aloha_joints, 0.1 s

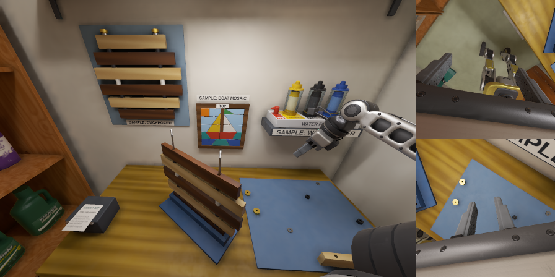R joints 114 113 -99 96 94 -78 -27, 320 -590 271, 47 7 -88, 17 -99 1, 31. L joints 128 55 -89 113 -56 109 -116, 330 219 446, 0 0 -100, 0 -100 0, 110. Torso joints 479. Base. Head -32 29. Camera 117 -48 580, 74 -47 -48, -53 -85 0
[2.227, 0.955, -1.555, 1.971, -0.982, 1.910, -2.018, 1.00, 1.986, 1.979, -1.733, 1.680, 1.649, -1.359, -0.473, 0.28, 0.479, 0.000, 0.000, 0.000, -0.560, 0.500]

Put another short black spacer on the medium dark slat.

[2.227, 0.955, -1.555, 1.971, -0.982, 1.910, -2.018, 1.00, 1.989, 2.041, -1.830, 1.579, 1.699, -1.240, -0.643, 0.28, 0.479, 0.000, 0.000, 0.000, -0.560, 0.501]
